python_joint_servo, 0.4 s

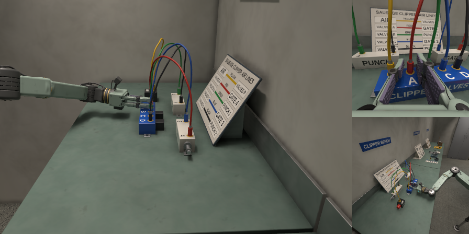R joints 46 105 -106 114 8 -74 -71, 914 19 72, 98 -18 -8, -18 -98 2, 28. Torso joints 568. Base. Camera 934 -1074 452, 8 92 -38, 100 -8 2
arm.servo_j([0.798, 1.841, -1.847, 1.984, 0.134, -1.294, -1.247])
arm.gripper.move(0.028)
torso.move(0.568)
base.move(0.000, 0.000, 0.000)

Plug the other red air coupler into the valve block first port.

arm.servo_j([0.844, 1.877, -1.801, 2.124, 0.172, -1.383, -1.251])
